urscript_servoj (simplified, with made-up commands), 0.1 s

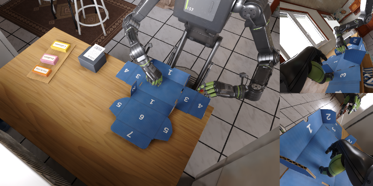R joints 32 27 -41 101 66 -77 -49, 419 -57 18, 10 1 -99, -4 100 1, 30, tips 15 16 124, 15 77 126, 6 43 74, -10 40 66, -21 40 59. L joints -9 38 8 108 115 -62 -75, 386 209 101, 31 -63 -71, -30 64 -70, 30, tips 15 -16 125, 15 -78 126, 6 -44 75, -10 -40 66, -21 -39 60. Torso joints 403. Base. Camera 981 212 918, -44 -28 -85, -54 84 0
right: servoj([0.5558, 0.4703, -0.7243, 1.7613, 1.1493, -1.3464, -0.8584])
right: rq_move(177)
right: set_thumb([0.015, 0.016, 0.124])
right: set_index([0.015, 0.077, 0.126])
right: set_middle([0.006, 0.043, 0.074])
right: set_ring([-0.010, 0.040, 0.066])
right: set_little([-0.021, 0.040, 0.059])
left: servoj([-0.1657, 0.6668, 0.1411, 1.8797, 2.0040, -1.0832, -1.3139])
left: rq_move(175)
left: set_thumb([0.015, -0.016, 0.125])
left: set_index([0.015, -0.078, 0.126])
left: set_middle([0.006, -0.044, 0.075])
left: set_ring([-0.010, -0.040, 0.066])
left: set_little([-0.021, -0.039, 0.060])
set_torso([0.403])
set_base([0.000, 0.000, 0.0000])

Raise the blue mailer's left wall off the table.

right: servoj([0.5427, 0.4647, -0.7375, 1.7333, 1.1373, -1.3322, -0.8793])
right: rq_move(165)
right: set_thumb([0.013, 0.016, 0.124])
right: set_index([0.015, 0.086, 0.126])
left: servoj([-0.3194, 0.6389, 0.2781, 1.8608, 2.1188, -1.1976, -1.4462])
left: rq_move(176)
set_base([0.000, 0.000, -0.0006])
